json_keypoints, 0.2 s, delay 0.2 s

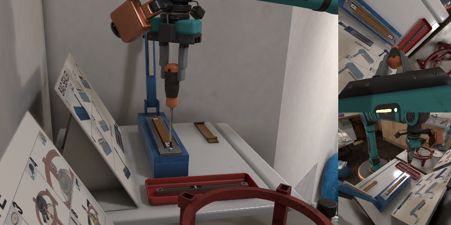R 685 -193 258, 0 -1 -100, -68 73 -1, 31. Camera 975 570 429, -33 -89 -31, -94 34 2
{"arm": {"points": [684.6, -191.8, 377.6, 702.5, -211.4, 257.8, 667.6, -174.3, 257.3]}}

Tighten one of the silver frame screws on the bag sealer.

{"arm": {"points": [683.7, -193.0, 372.3, 704.8, -194.3, 252.3, 663.3, -191.9, 252.2]}}
